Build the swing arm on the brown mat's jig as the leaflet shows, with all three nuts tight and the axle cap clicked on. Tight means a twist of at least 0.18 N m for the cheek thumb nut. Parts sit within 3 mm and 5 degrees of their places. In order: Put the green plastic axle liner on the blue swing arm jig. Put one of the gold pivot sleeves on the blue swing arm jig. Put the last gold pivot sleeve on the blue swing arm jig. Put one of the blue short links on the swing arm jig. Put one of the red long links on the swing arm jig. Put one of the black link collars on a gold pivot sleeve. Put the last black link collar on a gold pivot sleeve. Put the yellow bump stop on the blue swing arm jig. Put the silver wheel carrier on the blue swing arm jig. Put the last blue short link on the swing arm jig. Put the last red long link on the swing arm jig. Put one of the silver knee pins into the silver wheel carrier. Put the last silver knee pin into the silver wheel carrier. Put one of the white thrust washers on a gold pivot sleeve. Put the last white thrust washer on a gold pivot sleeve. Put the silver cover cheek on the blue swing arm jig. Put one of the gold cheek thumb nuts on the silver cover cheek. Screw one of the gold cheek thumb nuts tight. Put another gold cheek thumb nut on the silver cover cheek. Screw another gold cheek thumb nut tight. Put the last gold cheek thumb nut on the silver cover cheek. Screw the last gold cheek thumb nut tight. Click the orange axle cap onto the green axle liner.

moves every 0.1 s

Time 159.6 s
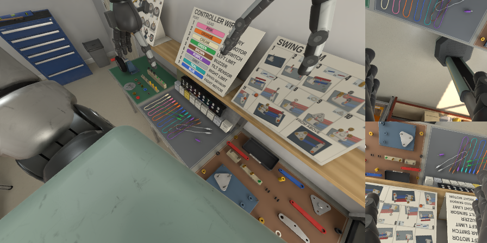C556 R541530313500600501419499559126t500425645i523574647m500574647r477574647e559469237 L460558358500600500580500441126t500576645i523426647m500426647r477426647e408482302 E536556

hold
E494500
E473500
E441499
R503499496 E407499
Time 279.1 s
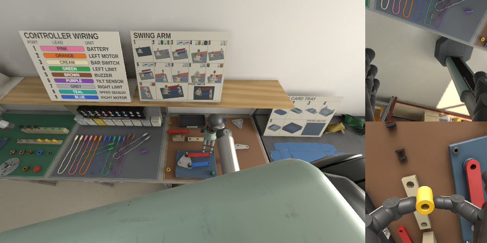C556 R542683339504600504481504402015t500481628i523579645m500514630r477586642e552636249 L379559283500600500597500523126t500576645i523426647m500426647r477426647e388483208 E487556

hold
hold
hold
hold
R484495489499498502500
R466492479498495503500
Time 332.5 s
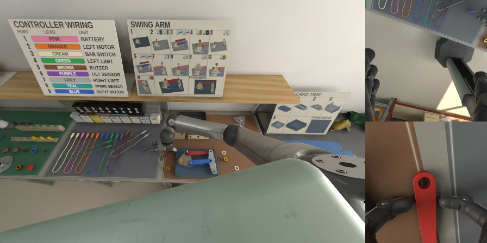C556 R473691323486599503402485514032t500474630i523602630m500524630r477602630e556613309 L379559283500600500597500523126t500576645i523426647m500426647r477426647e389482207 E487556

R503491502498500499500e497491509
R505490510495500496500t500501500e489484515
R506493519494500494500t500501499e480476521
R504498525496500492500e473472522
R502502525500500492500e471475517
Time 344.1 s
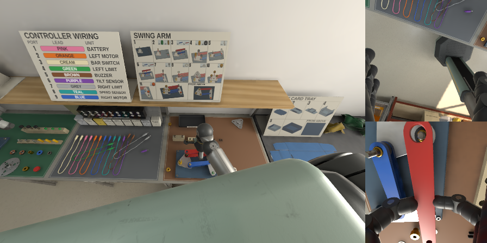C556 R526681319499600496496504600017t500481629i523587641m500516631r477589640e565635240 L379559283500600500597500523126t500576645i523426647m500426647r477426647e389482208 E487556

hold
R501502500i500502499m500475481
R501505500500500499500
R501507500
R501509500
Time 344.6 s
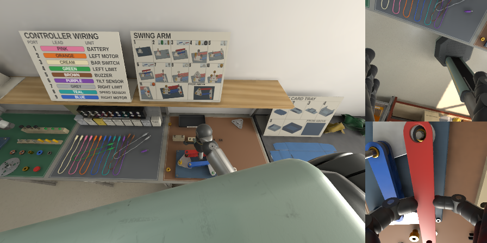C556 R526683319501600496496505600017t500481629i523588640m500516630r477589640e565635241 L379559283500600500597500523126t500576645i523426647m500426647r477426647e388482208 E487556

R501512499
R501514498
R501512499
R501510499
R501508500
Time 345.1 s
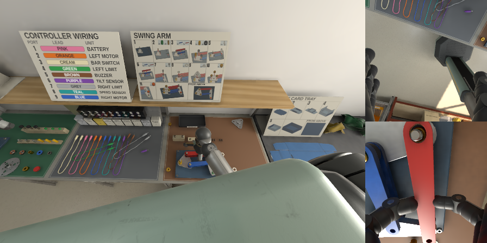C556 R526690319501600495496505600017t500481629i523589640m500516630r477589640e564635239 L379559283500600500597500523126t500576645i523426647m500426647r477426647e388482208 E487556

R501507499
R501504499
hold
hold
Rt500511495m500480486
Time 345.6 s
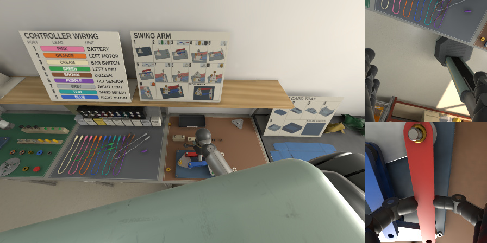C556 R526692319501600496496505600017t500481629i523589640m500516630r477589640e564635239 L379559283500600500597500523126t500576645i523426647m500426647r477426647e388482208 E487556

Rt500504498m500492496
Rt500499500m500499500
Rm500501500
R501500500t500499500
Rm500501500
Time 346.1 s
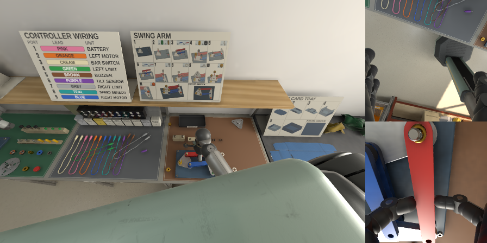C556 R526692319501600495496505600021t500479629i523589640m500517631r477589640e564635239 L379559283500600500597500523126t500576645i523426647m500426647r477426647e388482208 E487556

Rt500497500m500503500
Rt500496499
hold
Rt500499500i500505497m500502500r500504497
Rt500501500i500507495r500509493
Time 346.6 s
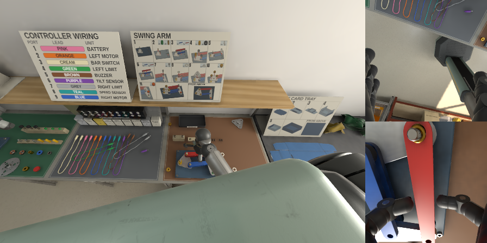C556 R526692319501600495496505600027t500475629i523591639m500521631r477590639e564635239 L379559283500600500597500523126t500576645i523426647m500426647r477426647e388482208 E487556

Ri500509493
Rr500507495
Ri500507494
Ri500507494r500508493
R501498499i500507494r500505496
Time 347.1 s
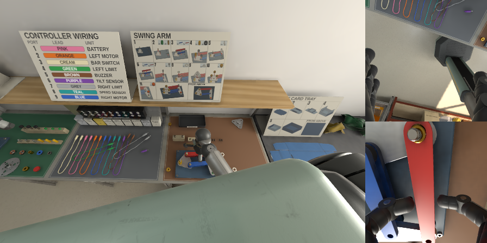C556 R526692319501600495496505600027t500476629i523599633m500521631r477599633e564635239 L379559283500600500597500523126t500576645i523426647m500426647r477426647e388482208 E487556

R501494499i500504496r500505495
R499488501501501500500i500503497
R488480512503508500500
R476475524505515501500
R469473533506521501500
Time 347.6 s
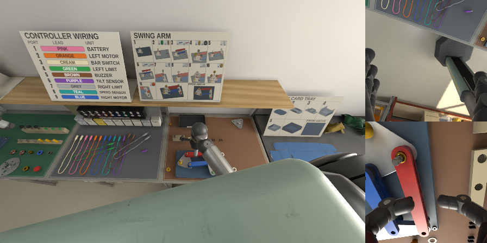C556 R518683326500600501511499599027t500476629i523603629m500521631r477602629e564635246 L379559283500600500597500523126t500576645i523426647m500426647r477426647e388482208 E487556

R466477538506526501500
R467495541506530502500
R470513542506532502500
R476521535505529502500
R483520526504522502500
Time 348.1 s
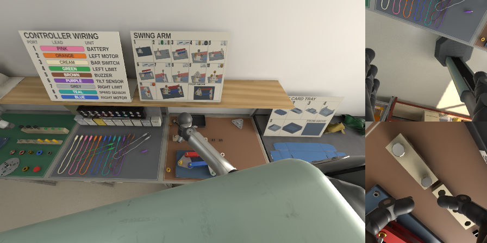C556 R502685347501599511561491579027t500476629i523603629m500521631r477602629e555634267 L379559283500600500597500523126t500576645i523426647m500426647r477426647e389482207 E487556

R492512513503512501500
R498504503
hold
hold
R502505500
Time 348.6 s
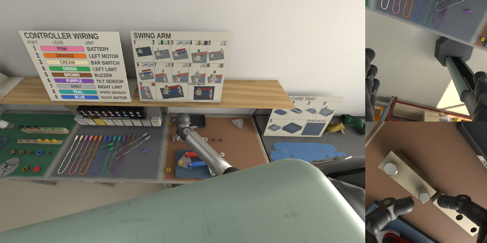C556 R501687349501599513566490574027t500476629i523603629m500521631r477602629e553634270 L379558283500600500597500523126t500576645i523426647m500426647r477426647e389482207 E487556

R501510500
R500510499
R501508499
hold
hold
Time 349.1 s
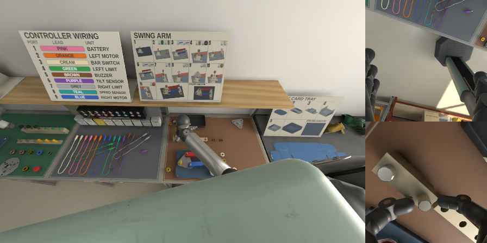C556 R501691350501599513566490574027t500476628i523603629m500521631r477602629e551634268 L379559283500600500597500523126t500576645i523426647m500426647r477426647e389482207 E487556

R501500499t500501501
hold
Rm500498500
Rt500505500m500495499
Rm500495500
Rm500495500
Rt500503500m500495500
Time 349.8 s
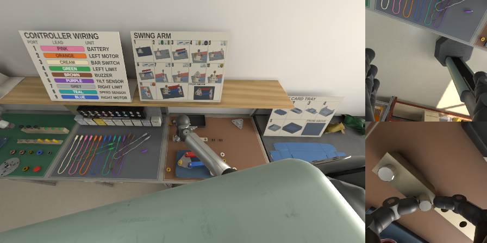C556 R501692350501599513566490574017t500481629i523603629m500516631r477602629e551634268 L379559283500600500597500523126t500576645i523426647m500426647r477426647e389482207 E487556

Rm500495500
Rt500503500m500495500
Rt500499500m500499499
Rt500502499i500498502m500495497r500499501
Rt500505497i500494505m500489493r500497503
Rt500508495m500486491r500494505
